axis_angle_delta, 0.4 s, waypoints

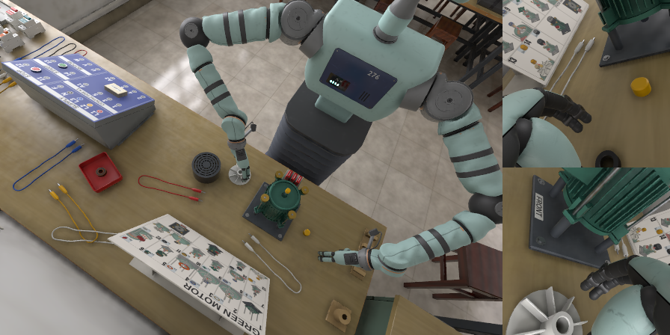R 364 -176 831, 0 0 -100, 63 78 0, 67, tips 13 0 105, 20 79 106, 5 79 106. L 450 255 821, -17 -14 -97, -66 75 0, 66, tips 13 0 104, 20 -79 105, 5 -78 105. Base. Camera 748 -42 1659, -44 -12 -89, -52 84 15

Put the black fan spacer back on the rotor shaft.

right position: 0.0 0.0 -0.4; rotation: -0.15 -0.17 0.97 0.1; gripper: 6.7; thumb: -0.1 0.1 0.0; index: 0.0 -0.1 0.0; middle: 0.0 -0.1 0.0
left position: 0.0 0.0 -1.2; rotation: 0.00 0.01 1.00 4.5; gripper: 6.6; thumb: 0.0 0.0 0.0; index: 0.0 0.0 0.0; middle: 0.0 0.0 0.0
base: 0.0 0.0 0.0
